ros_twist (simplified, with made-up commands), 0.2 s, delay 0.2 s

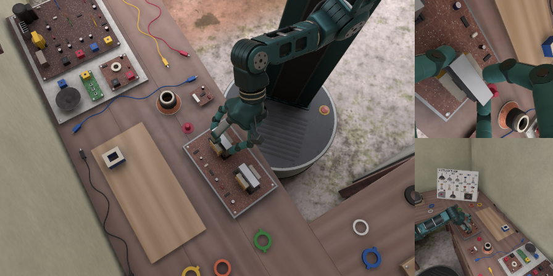R 390 -179 104, 53 -38 -76, -20 -93 32, 47, tips 0 -43 152, 7 4 142, -39 22 152. Base. Camera 652 -122 933, -30 -10 -95, -31 95 0

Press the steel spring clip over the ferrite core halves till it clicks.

twist: {linear: {x: 0.000, y: -0.001, z: -0.016}, angular: {x: 0.04, y: -0.02, z: -0.01}}
gripper: {position: 0.032}
thumb: {thumb_x: 0.000, thumb_y: 0.000, thumb_z: 0.000}
index: {index_x: 0.000, index_y: 0.000, index_z: 0.000}
middle: {middle_x: 0.000, middle_y: 0.000, middle_z: 0.000}
cmd_vel: {linear: {x: 0.000, y: 0.000}, angular: {z: 0.00}}
